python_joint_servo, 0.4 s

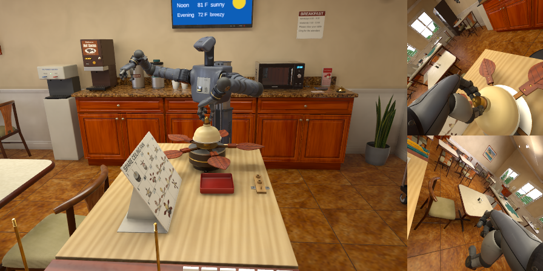R joints 113 77 -83 112 79 -77 35, 519 -370 1174, 17 0 -98, 98 0 17, 29, tips 16 16 107, 16 77 108, 6 44 74, -10 40 66, -22 39 59. L joints 85 61 -71 68 116 -88 -67, 562 395 1034, 0 0 -100, -26 96 0, 18, tips 18 -28 124, 24 -62 125, 6 -61 125, -10 -41 57, -22 -41 52. Torso joints 673. Base. Camera 1705 1345 1437, -72 -61 -32, -64 76 -1
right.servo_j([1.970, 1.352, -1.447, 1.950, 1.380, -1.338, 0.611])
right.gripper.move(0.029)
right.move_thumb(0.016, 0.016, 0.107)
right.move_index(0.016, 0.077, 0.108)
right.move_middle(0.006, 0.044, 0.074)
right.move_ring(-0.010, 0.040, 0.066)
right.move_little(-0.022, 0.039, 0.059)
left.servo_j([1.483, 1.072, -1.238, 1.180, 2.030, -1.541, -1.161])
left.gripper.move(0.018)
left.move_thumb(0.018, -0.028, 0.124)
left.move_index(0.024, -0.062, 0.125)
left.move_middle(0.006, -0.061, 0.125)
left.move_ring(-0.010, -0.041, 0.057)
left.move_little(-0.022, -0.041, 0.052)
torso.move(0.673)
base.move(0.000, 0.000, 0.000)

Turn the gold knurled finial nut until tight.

right.servo_j([1.971, 1.352, -1.446, 1.952, 1.381, -1.339, 0.611])
right.gripper.move(0.030)
right.move_thumb(0.015, 0.016, 0.107)
right.move_middle(0.006, 0.044, 0.073)
right.move_little(-0.022, 0.040, 0.059)
left.servo_j([1.523, 0.870, -1.232, 0.878, 2.007, -1.903, -1.664])
left.gripper.move(0.002)
left.move_thumb(0.015, -0.050, 0.117)
left.move_index(0.021, -0.051, 0.121)
left.move_middle(0.006, -0.050, 0.120)
left.move_ring(-0.011, -0.043, 0.056)
left.move_little(-0.021, -0.041, 0.051)
base.move(0.000, 0.000, 0.001)
